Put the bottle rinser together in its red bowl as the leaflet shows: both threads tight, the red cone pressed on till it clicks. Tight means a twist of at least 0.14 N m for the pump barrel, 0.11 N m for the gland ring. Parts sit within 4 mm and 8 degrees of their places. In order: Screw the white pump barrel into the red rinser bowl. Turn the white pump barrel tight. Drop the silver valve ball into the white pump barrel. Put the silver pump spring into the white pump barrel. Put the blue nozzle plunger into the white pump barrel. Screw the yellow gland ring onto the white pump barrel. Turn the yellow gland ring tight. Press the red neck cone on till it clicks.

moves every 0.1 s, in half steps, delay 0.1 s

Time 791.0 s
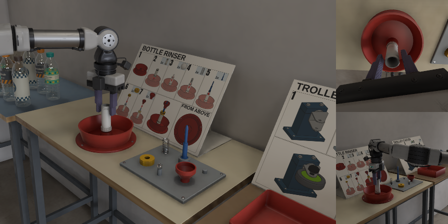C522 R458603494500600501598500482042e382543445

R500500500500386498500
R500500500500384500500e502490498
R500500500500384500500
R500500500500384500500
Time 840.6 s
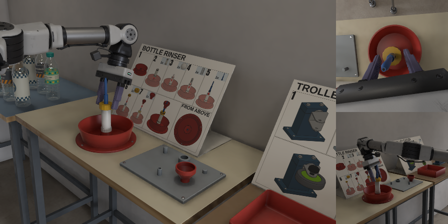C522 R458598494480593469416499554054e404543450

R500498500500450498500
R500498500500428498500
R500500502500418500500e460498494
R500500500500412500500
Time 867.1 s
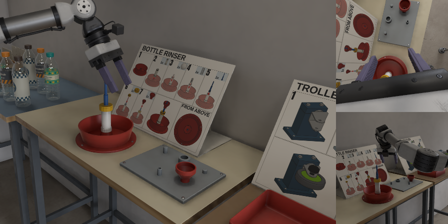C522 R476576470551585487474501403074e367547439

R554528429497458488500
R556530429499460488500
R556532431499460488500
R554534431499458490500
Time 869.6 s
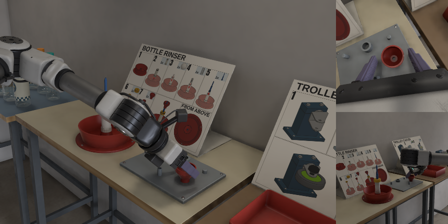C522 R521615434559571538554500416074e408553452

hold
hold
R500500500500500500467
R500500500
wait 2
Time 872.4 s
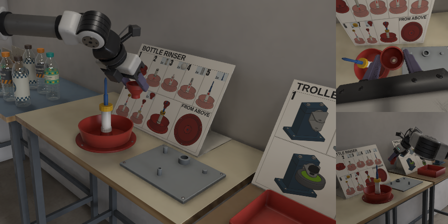C522 R479568476535571561587500451052e369533437

R426458574502476502500
R428460574502478500500
R432468570500482500500
R437480562500488500500
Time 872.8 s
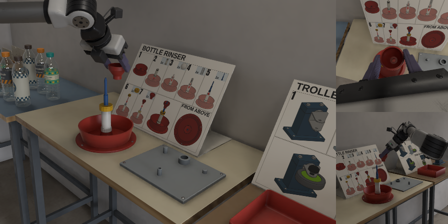C522 R464561490525571566593500464052e363532432

R455496547
R474508528500496500500
R489508513500498500500
R496504504
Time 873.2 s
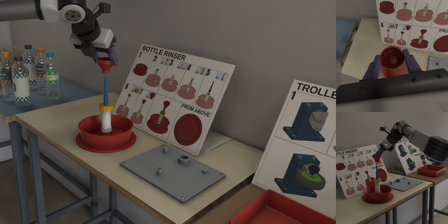C522 R459562495524571566594500466052e359533431

hold
hold
hold
R502514498
R502530498
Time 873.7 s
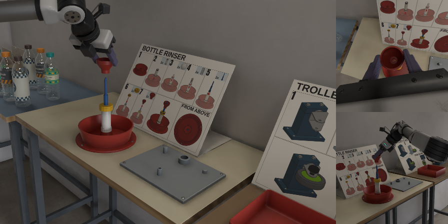C522 R459564495524571566594500466052e359534431

R502544500502502500500
R500548500
R500552500
R500554500e498518504
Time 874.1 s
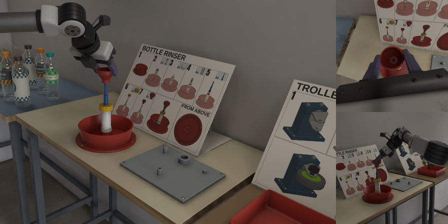C522 R459574495525570567594500465052e358538432

R500546500
R498534498
R498524498
R500520500
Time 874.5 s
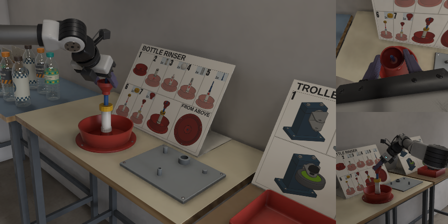C522 R459579495525570567594500465052e357541432

R500526500
R500532500496500502500
hold
R500526500494500502490
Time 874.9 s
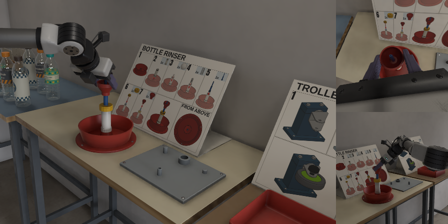C522 R459580495525569568594501465051e357542432

R500526502494500502490
R500526502494498502490
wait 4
R502516500
R502504502
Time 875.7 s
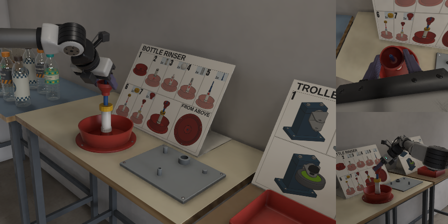C522 R459580495525569568594501465052e357542432

R502494502
R500486500
R500484498
hold
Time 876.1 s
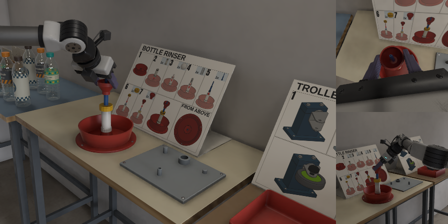C522 R459578495524570567594501465052e358541432

hold
hold
R500504500
R500508500
R500510500
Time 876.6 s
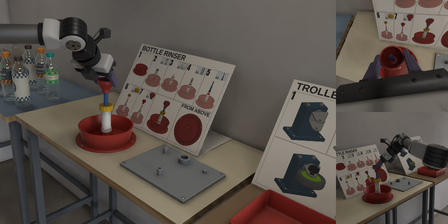C522 R459579495524571567594501465052e358541432

R500510498500500500521
hold
hold
hold
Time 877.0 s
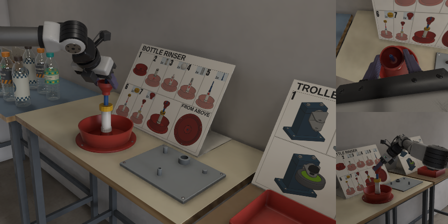C522 R459580495524570567594501465058e358541432

hold
hold
R500500498
R495492488
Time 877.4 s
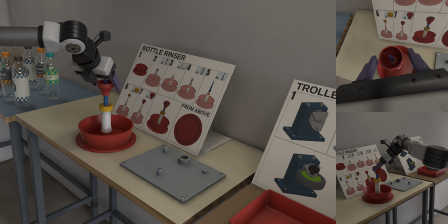C522 R459580495524571567594501465073e358541432

R488480473
R481468455
R477460445
R477460443
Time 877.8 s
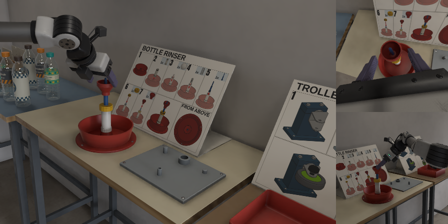C522 R456573485524570567594501465073e354538428

R479462447
R484470459
R490480470
R495492486
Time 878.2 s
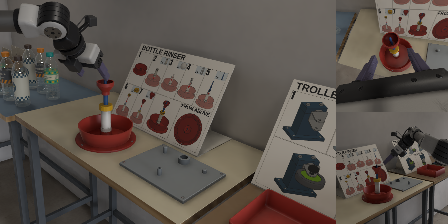C522 R453568478524570567594501466073e350535423

hold
R500500500
R500500500
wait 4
R498500502
hold
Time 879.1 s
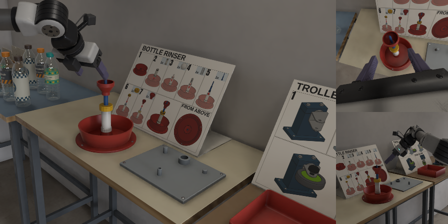C522 R453567478524571567594501466073e350535423

hold
hold
hold
hold
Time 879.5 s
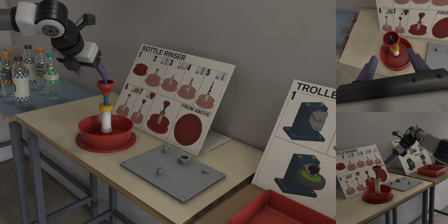C522 R453567478524571567594501466073e350535423

hold
hold
hold
hold
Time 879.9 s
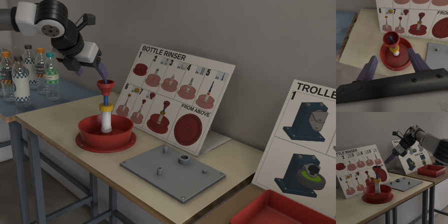C522 R453567478524571567594501466073e350535423

hold
hold
hold
hold
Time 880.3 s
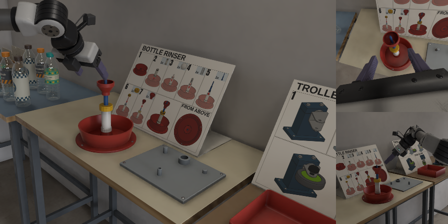C522 R453567478524571567594501466073e350535423

done
